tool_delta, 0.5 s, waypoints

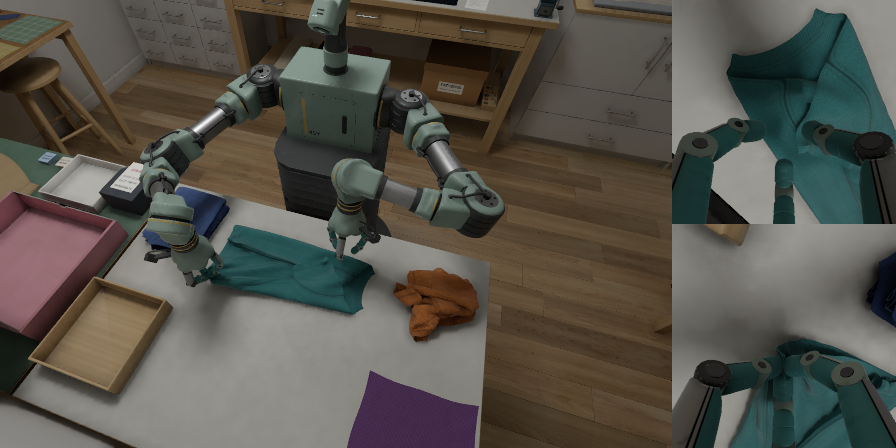R -335 798 420, 0 100 0, 30 0 95, 1, tips 0 -9 143, 7 4 142, -8 4 142. L 20 787 484, -7 98 -20, -29 -21 -93, 37, tips 0 27 147, 23 -13 147, -23 -13 147. Base. Camera 863, 0 81 59, 100 0 0

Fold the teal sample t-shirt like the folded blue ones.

R498514504506500500519t500520486i473485476m527485477 L500500500500500500499t500499500i500500500m500500500 B500500500
